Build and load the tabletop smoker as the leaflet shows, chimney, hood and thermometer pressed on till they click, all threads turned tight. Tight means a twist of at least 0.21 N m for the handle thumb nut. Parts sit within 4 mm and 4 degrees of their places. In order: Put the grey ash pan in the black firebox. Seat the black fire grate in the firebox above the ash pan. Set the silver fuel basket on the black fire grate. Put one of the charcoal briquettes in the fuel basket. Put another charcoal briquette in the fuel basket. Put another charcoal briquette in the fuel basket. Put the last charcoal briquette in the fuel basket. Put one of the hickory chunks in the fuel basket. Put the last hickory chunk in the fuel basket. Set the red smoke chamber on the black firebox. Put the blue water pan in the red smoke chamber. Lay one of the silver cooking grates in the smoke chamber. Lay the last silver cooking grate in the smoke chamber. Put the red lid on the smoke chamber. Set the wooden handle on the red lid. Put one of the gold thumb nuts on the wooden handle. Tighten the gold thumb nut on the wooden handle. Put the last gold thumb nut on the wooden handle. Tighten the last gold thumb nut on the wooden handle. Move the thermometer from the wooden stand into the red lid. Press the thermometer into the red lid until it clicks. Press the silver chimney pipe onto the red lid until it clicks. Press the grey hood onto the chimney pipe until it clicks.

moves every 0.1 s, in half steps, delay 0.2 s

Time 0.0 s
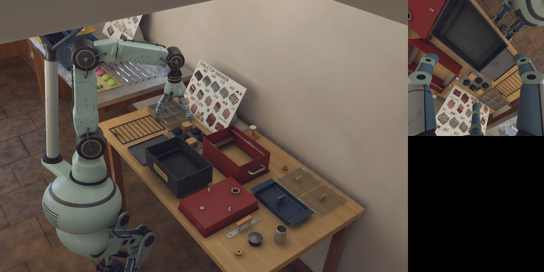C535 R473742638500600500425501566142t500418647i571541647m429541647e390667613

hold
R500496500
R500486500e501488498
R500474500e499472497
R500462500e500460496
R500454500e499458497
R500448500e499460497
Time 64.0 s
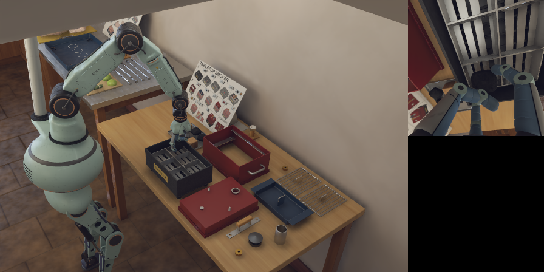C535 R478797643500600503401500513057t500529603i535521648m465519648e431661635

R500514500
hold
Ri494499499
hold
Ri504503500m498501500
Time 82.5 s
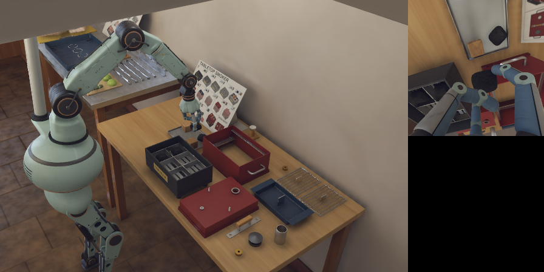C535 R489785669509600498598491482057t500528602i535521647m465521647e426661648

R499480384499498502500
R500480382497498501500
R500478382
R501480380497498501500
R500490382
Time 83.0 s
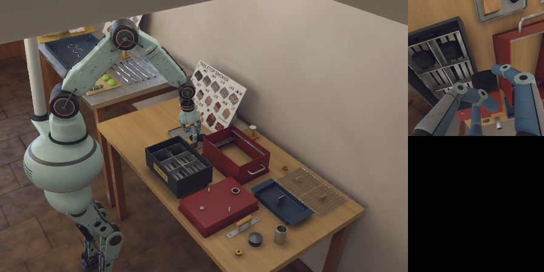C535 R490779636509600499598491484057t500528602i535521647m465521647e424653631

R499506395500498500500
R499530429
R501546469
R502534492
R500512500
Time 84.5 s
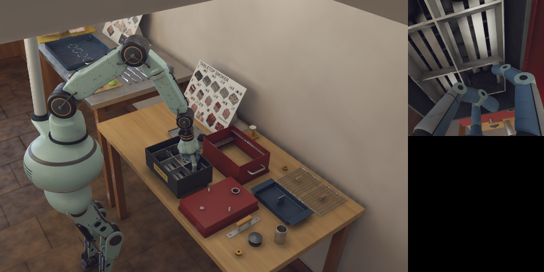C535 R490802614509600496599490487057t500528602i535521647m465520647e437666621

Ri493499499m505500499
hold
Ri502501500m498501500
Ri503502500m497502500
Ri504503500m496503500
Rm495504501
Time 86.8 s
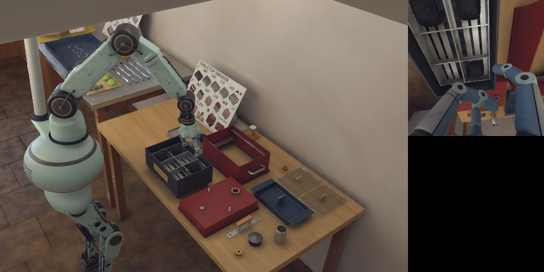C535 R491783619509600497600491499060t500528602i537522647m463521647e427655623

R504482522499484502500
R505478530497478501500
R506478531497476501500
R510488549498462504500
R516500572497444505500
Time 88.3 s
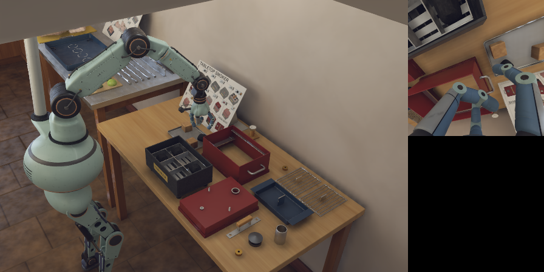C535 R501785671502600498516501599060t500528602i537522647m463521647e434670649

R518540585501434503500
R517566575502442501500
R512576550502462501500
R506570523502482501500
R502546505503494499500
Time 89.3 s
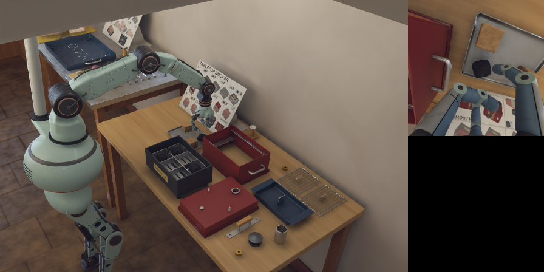C535 R505804692500600500459500591060t500528602i537522647m462521647e440693660

R501556498
R500556500
R500546500
R500532500
R500516500
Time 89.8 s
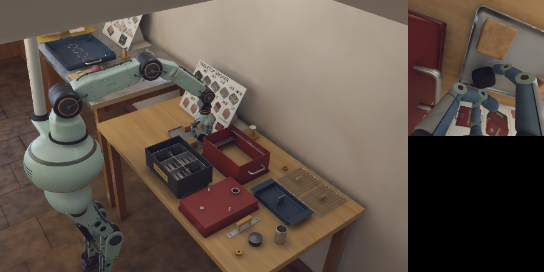C535 R505817692500600500460500591060t500528602i537522647m463521647e442703661

hold
hold
hold
Ri494496500m501500501
Rm504498501
Rm503499501
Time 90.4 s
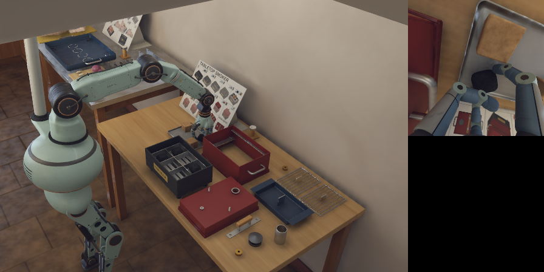C535 R505819692501600500460500591059t500528602i537522647m463521646e443704661

Ri493497499m503499501
Ri492498498
Ri491499499
Ri491500498
Ri490501498
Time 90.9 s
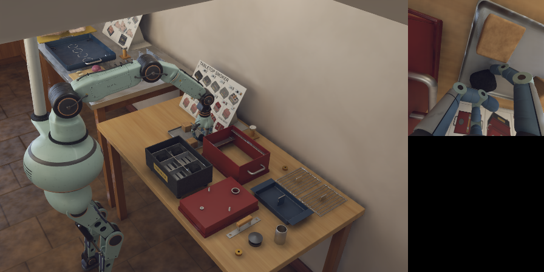C535 R505819692501600501459500591056t500528602i533518647m463521647e442704661

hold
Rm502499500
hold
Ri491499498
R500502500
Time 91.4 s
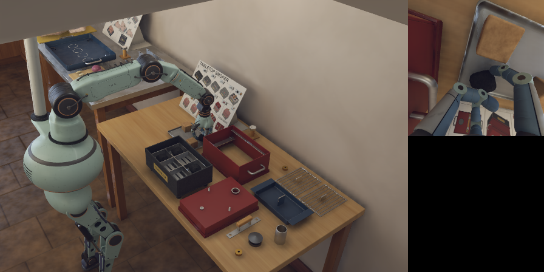C535 R505819692501600501459500591056t500528602i532519647m462521647e442704661

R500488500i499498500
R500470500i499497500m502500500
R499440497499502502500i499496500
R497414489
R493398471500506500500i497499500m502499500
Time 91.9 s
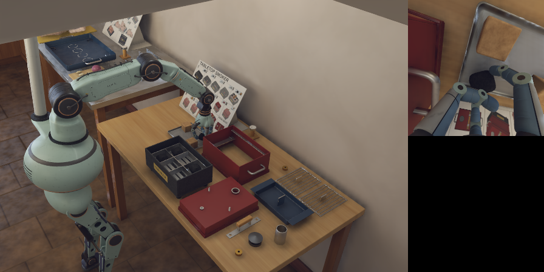C535 R505814692500600500460500592057t500528602i532517647m461521647e441699661

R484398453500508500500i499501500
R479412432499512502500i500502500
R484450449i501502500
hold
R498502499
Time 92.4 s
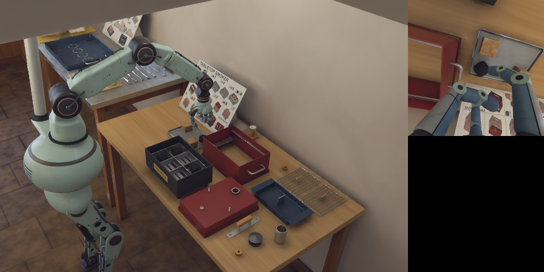C535 R502790681501600500466500594053t500528602i530517647m463520647e436676653

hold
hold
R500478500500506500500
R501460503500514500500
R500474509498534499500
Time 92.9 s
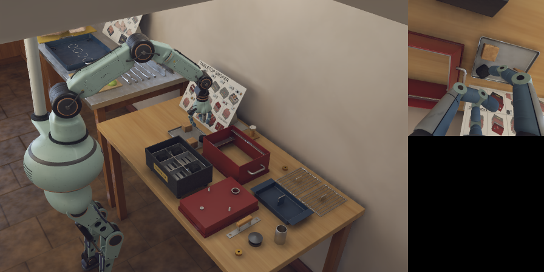C535 R502789680500600500467500594054t500528602i531518647m463520647e435676653

R497504514498554499500
R500518516498564499500
R500520516499566497500
R500520516499568497500
R499518515499570497500
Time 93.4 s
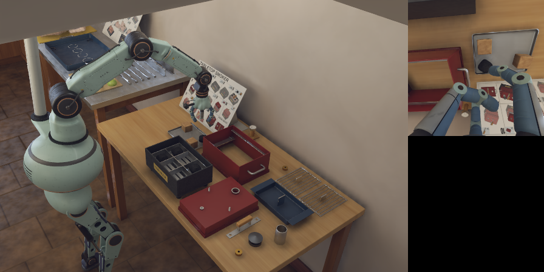C535 R502787683501600499509501600054t500528602i531518647m463520647e435676655

R499518515499570497500
R500518518499568497500
R500518518500568496500
R500520516500568496500
R499520515500568496500
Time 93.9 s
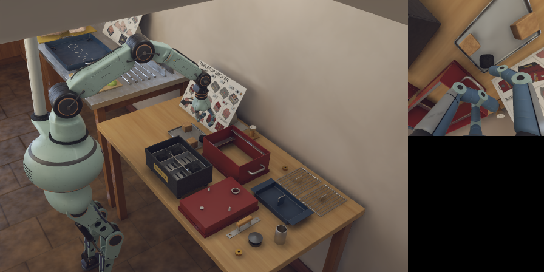C535 R501791687502600497568501573054t500528602i531518647m463520647e435680658

R499518515500568496500
R499518515502570496500
R500520516502570496500
R500520518500570496500
R498518517500568496500
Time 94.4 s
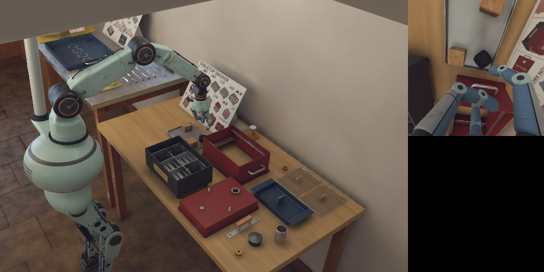C535 R501797692504600496598497517054t500528602i531518647m463520647e436685661

R498518517501568494500
R500518516501568494500
R500520516503568495500
R499518515503564495500
R498514512501552494500
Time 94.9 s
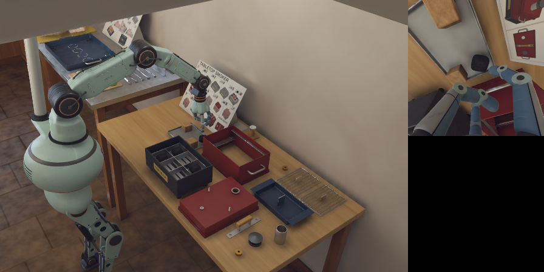C535 R501802696505600494589493455054t500528602i531518647m463520647e436690665

R500510509500538496500
R500506504501520498500
hold
R500500500
hold
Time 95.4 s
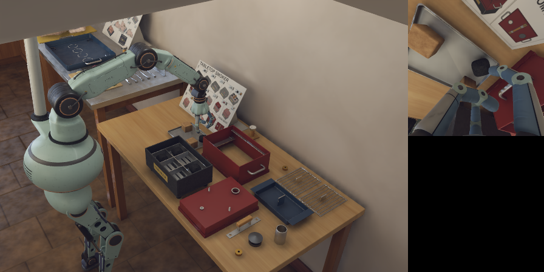C535 R501805699506600493567491426054t500528602i531518647m463520647e436692666

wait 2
Ri505503500m498503499
hold
Ri505503500
Ri505503500
Rm499500500
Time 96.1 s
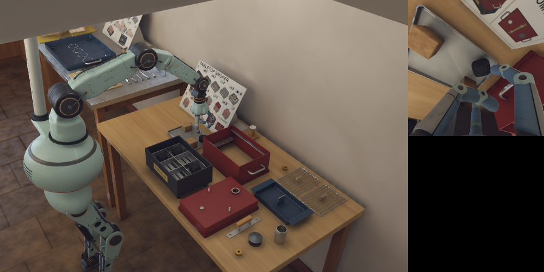C535 R501805699506600493567491427059t500528602i535520647m462522646e436692666

hold
hold
hold
hold
R500520500
R502542501
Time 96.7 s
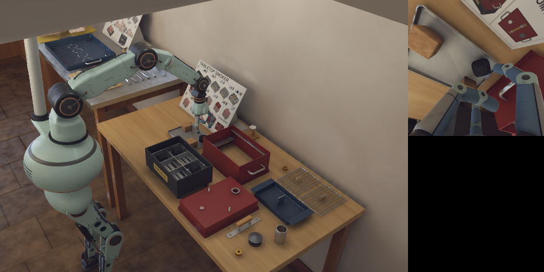C535 R501805699506600493567491427062t500528602i539522647m461522646e436692666

R502556501501500498500
R502556501
R500544500
R498530499
R500514500
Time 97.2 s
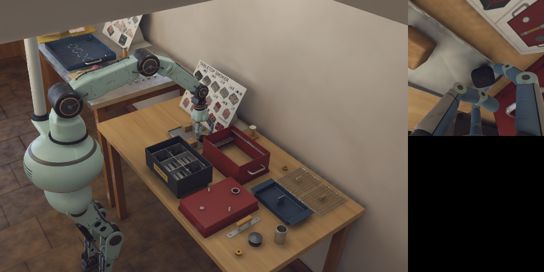C535 R501817699506600493567491427062t500528602i539522647m461522646e438701668

hold
hold
hold
Ri494497500m505497500
hold
Ri494497500
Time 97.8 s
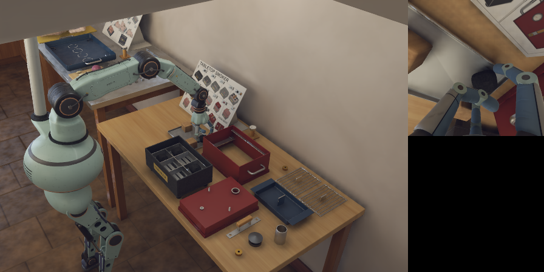C535 R501819699507600493567491427061t500528602i538522647m462522646e439702668

Ri494496499m505497500
Ri494496499m505498500
Ri493496499m506499500
Ri492497499m507500500
Ri491499498m508500499
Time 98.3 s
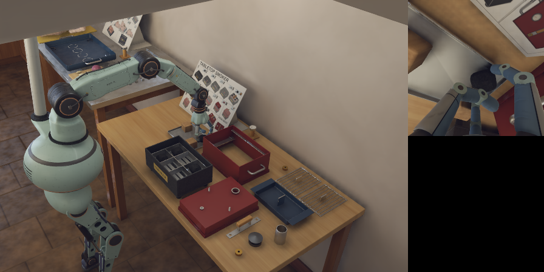C535 R501819699507600493567491427056t500528602i535518647m464519647e439702668

Ri491500499m509500499
Ri490501499
hold
hold
R501488498
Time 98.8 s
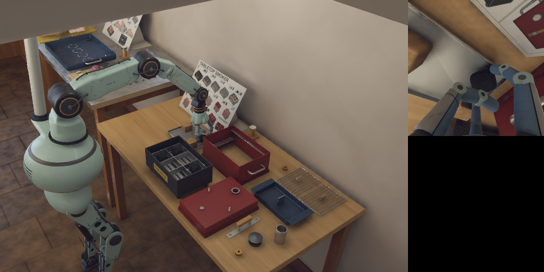C535 R501819699507600493567491427056t500528602i534519647m464520647e439702668

R501470498
R499440497
R496418491500502500500
R494400477500506500500
R490400459499512502500
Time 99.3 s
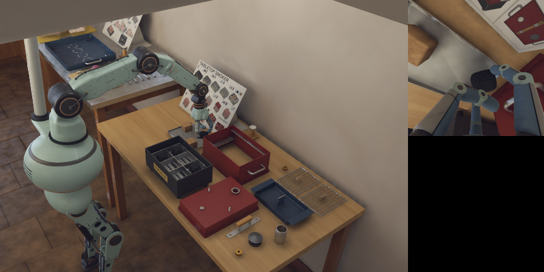C535 R501807698507600494567491426056t500528602i534520647m464521647e437693666

R485408435499518502500
R479424416499524502500
R476446401499528502500
R473468393499530502500
R473482386499532502500
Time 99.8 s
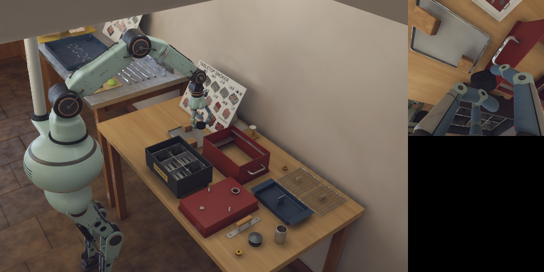C535 R497786679506600493553491416056t500528602i534520647m464521647e431670655

R473490386499532502500
R473492386499532502500
R473492386500532500500
R473494386500532500500
R471494385499532502500
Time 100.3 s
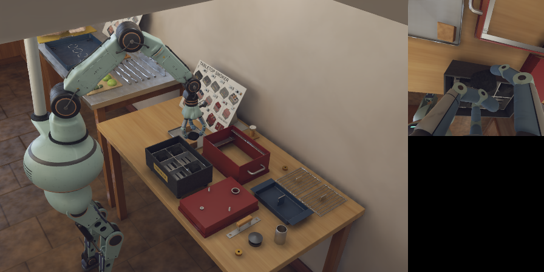C535 R489782648503600492525492404056t500528602i534520647m464521647e427658639

R472494387497532501500
R472492387497532501500
R473494390497530501500
R476496396497530501500
R483514425497522501500
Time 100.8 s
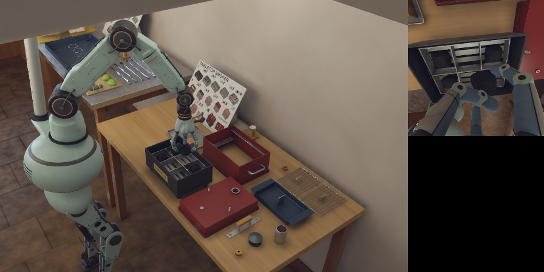C535 R482781617500600492496492400056t500528602i534520647m464521647e424653624

R489532458497512501500
R495526484
hold
hold
hold
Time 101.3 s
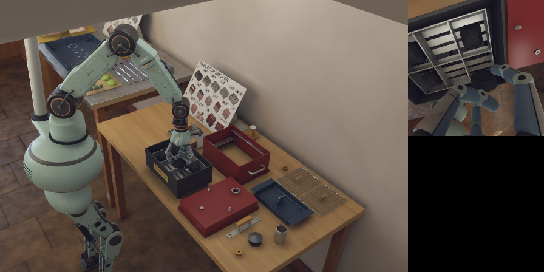C535 R479785606499600491485491402056t500528602i534520647m464521647e426654619

hold
hold
R501524503499502502500
R498550504495502504500
R499564502
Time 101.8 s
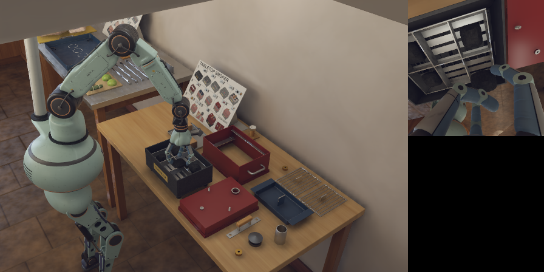C535 R479787606499600490484490402056t500528602i534520647m464521647e428656619

R502564501
R500552500
R500532500
R500514500
hold
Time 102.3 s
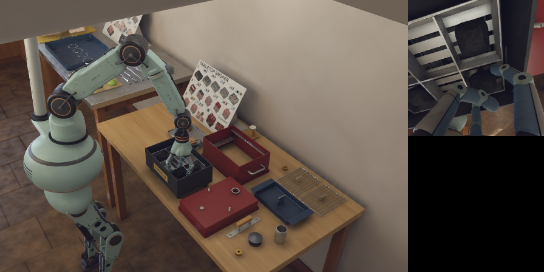C535 R479801606497599489484488402056t500528602i534520647m464521647e436665620

R498500499500502500500
hold
hold
Ri504503500m498501500
Ri506503500m496502500
Ri506503500m495503500
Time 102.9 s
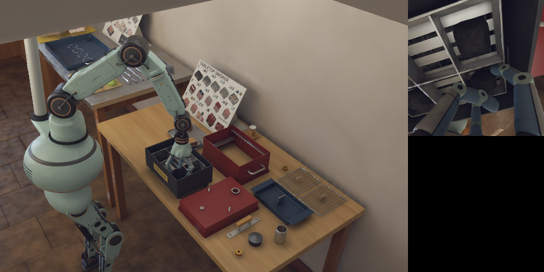C535 R479802606497599489484488402056t500528602i534520647m464521647e436665619

Ri506503500m497502500
Rm501500500
Ri504503500m503498500
Rm504498500
Ri501502501m502499500
Ri500502501
